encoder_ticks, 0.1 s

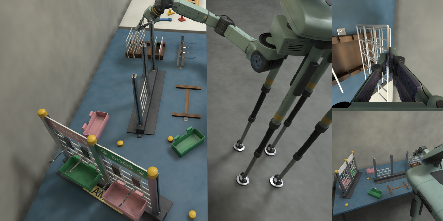R joints 65 86 -65 72 -106 68 -84, 919 -322 207, 70 -2 -72, 72 -2 70, 4. Torso joints 583. Base. Camera 598 973 931, 8 -66 -75, -99 -12 0
2782,3032,1303,2870,842,2821,1092,4,583,0,0,2048

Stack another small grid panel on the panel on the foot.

2754,3090,1306,2883,831,2859,1168,0,583,0,0,2048
